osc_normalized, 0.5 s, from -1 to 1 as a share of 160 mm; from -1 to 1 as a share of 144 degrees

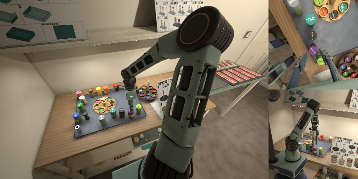R 432 -27 995, 0 0 -100, 98 -17 0, 54. Base. Head -20 43. Camera -2 106 1576, 69 -25 -68, -35 -94 0

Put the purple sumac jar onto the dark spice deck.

[-0.006, 0.006, -0.044, 0.000, 0.000, 0.000, 0.22, 0.000, 0.000, 0.000, 0.000, 0.000]
